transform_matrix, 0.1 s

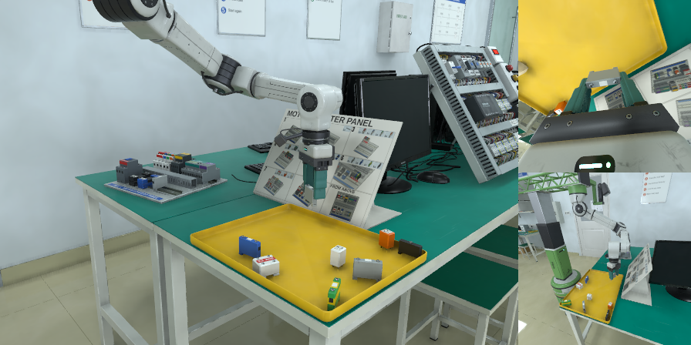R 684 -227 103, 1 -1 -100, 42 91 -1, 53. Base. Camera -68 -880 418, 63 73 -26, 75 -66 0
matrix: -0.910 0.415 0.005 0.684 0.415 0.910 -0.013 -0.227 -0.010 -0.010 -1.000 0.103; gripper: 0.053
base: 0.000 0.000 0.000

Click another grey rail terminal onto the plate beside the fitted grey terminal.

matrix: -0.857 0.516 0.004 0.666 0.516 0.857 -0.005 -0.165 -0.006 -0.002 -1.000 0.100; gripper: 0.043
